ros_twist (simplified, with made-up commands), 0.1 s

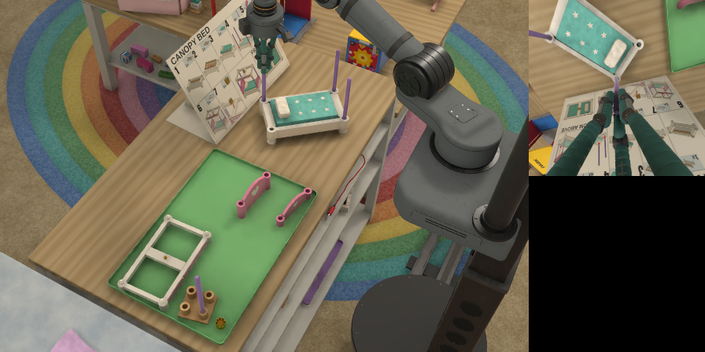R 677 -190 195, 1 2 -100, -43 90 2, 11. Base. Camera -32 1059 1496, 31 -54 -78, -87 -49 -1

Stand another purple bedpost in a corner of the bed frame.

twist: {linear: {x: 0.000, y: 0.009, z: -0.044}, angular: {x: 0.00, y: 0.00, z: 0.00}}
gripper: {position: 0.000}
cmd_vel: {linear: {x: 0.000, y: 0.000}, angular: {z: 0.00}}
